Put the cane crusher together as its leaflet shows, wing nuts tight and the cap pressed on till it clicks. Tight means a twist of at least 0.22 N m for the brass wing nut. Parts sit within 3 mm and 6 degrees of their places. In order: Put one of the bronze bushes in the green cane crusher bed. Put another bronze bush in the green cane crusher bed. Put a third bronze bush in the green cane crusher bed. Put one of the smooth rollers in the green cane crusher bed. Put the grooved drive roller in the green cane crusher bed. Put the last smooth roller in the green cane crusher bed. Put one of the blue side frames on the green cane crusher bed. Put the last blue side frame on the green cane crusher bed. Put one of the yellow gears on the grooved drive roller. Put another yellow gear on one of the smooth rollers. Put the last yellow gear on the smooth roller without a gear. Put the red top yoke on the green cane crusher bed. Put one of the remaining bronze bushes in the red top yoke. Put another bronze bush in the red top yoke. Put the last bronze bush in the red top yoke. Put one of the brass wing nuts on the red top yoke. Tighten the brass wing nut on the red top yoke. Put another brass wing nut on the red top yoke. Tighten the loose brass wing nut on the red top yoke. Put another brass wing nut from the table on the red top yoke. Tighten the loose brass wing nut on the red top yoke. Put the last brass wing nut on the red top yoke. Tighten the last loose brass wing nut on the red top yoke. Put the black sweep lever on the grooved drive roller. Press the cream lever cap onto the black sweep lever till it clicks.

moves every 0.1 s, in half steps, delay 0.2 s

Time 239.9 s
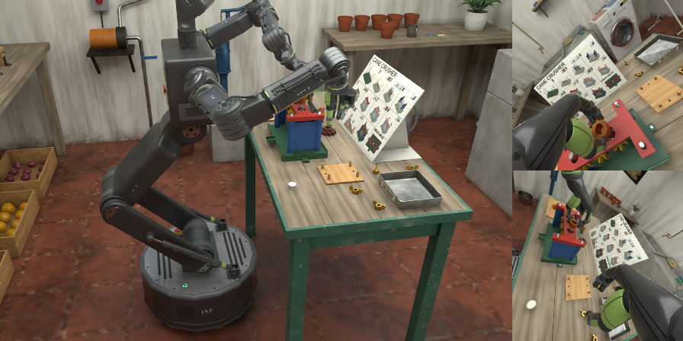C530 R558639564500600501543499591044t515517624i524577625m506576625r490540566l479539560e486622524 L542650635500600500401500483028t515476624i524433625m506432625r490457556l478458551e505594706

hold
hold
hold
L497496502
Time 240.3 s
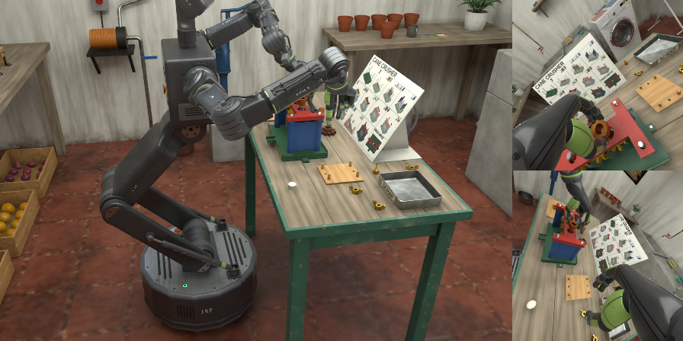C530 R558639564500600501543499591044t515517624i524577625m506576625r490540566l479539560e486622524 L542650635500600500401500483028t515476624i524433625m506432625r490457556l478458551e505594706

L495496504
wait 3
L498500504
L498502504
L498508504497500500500e507514500
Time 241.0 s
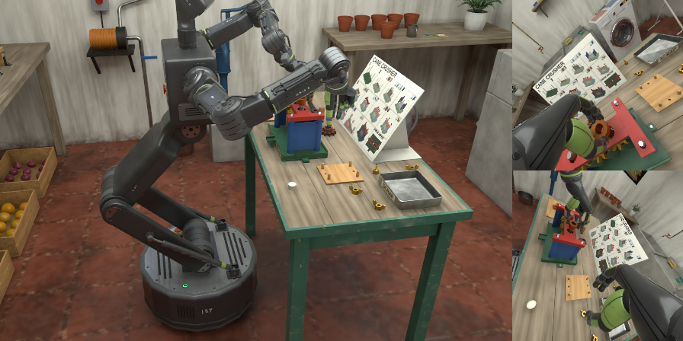C530 R558639564500600501543499591044t515517624i524577625m506576625r490540566l479539560e486622524 L542650635500600500401500483028t515476624i524433625m506432625r490457556l478458551e505594707

L497512502e511522502
L497516502e512526499
L498514501e511524494
L497514500
